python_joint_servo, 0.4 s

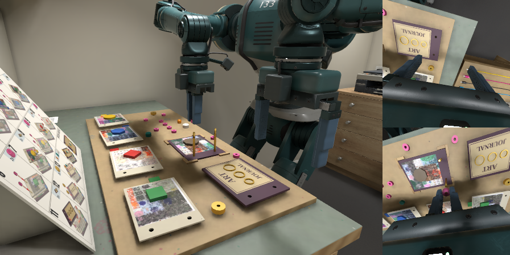R joints 96 -10 -103 76 -81 78 -96, 401 135 925, 1 0 -100, 0 100 0, 17. L joints 92 85 -94 116 -91 88 -149, 366 399 945, 0 0 -100, 0 100 0, 110. Torso joints 391. Base. Camera 664 649 1097, -42 -85 -32, -90 45 -1
right.servo_j([1.673, -0.179, -1.797, 1.320, -1.416, 1.364, -1.673])
right.gripper.move(0.017)
left.servo_j([1.600, 1.479, -1.644, 2.018, -1.588, 1.529, -2.600])
left.gripper.move(0.110)
torso.move(0.391)
base.move(0.000, 0.000, 0.000)

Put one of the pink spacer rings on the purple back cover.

right.servo_j([1.655, -0.180, -1.811, 1.316, -1.429, 1.347, -1.674])
right.gripper.move(0.011)
